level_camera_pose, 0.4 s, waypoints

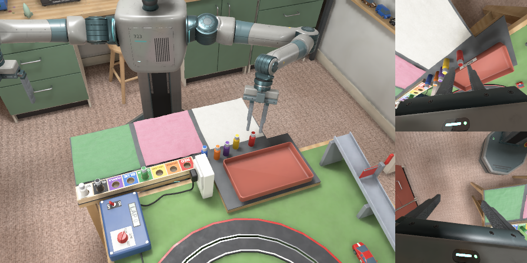R -674 897 950, 0 100 0, 100 0 4, 128. L 241 1027 934, -10 90 -41, 98 1 -21, 39. Camera 1130, 1 75 66, 100 -1 0
R331724488500600500600500504128 L560757483490590459598501479039

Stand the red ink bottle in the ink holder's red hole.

L560771484490591459598501479039
